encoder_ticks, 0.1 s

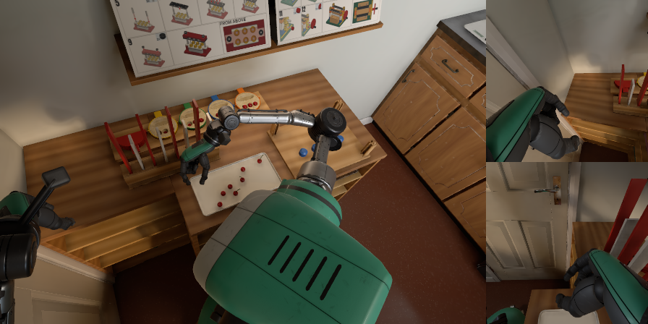R joints 96 86 -68 128 123 -59 14, 402 -157 157, -32 46 -83, 82 57 0, 13, tips 15 27 125, 15 67 125, 6 43 74, -10 40 66, -22 39 60. L joints 132 44 -64 94 93 -99 60, 499 127 402, 0 -29 -96, -100 0 0, 23, tips 14 -20 124, 15 -73 125, 6 -43 74, -10 -40 66, -22 -39 59. Torso joints 154. Base. Camera 151 129 923, 18 -48 -86, -87 -49 9
3136,3028,1272,3501,3450,1378,2210,13,15,27,125,15,67,125,6,43,74,-10,40,66,-22,39,60,3552,2552,1317,3120,3104,923,2729,23,14,-20,124,15,-73,125,6,-43,74,-10,-40,66,-22,-39,59,154,0,0,2048

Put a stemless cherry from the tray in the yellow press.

3084,3135,1240,3517,3504,1400,2067,14,15,27,125,15,67,125,6,43,73,-10,40,65,-21,39,59,3551,2553,1317,3120,3104,923,2728,23,15,-20,124,15,-73,125,6,-43,74,-10,-40,65,-21,-39,59,154,0,0,2048
